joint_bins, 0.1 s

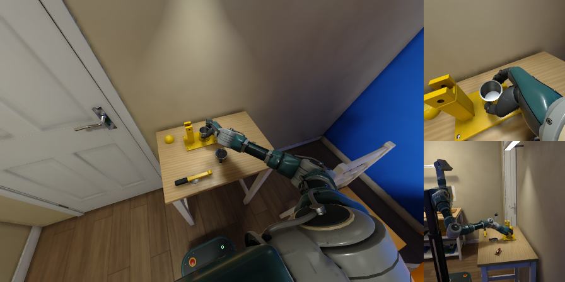R joints 26 46 -44 97 10 -43 110, 630 -188 62, 46 53 -71, 76 -65 1, 51, tips 15 14 124, 24 80 125, 6 80 125, -10 43 56, -22 42 51. Torso joints 786. Camera 124 -32 651, 58 -22 -78, -36 -93 0

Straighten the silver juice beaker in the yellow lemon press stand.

128 128 128 127 127 129 128 96 128 128 128 128 128 128 128 128 128 128 128 128 128 128 128 128
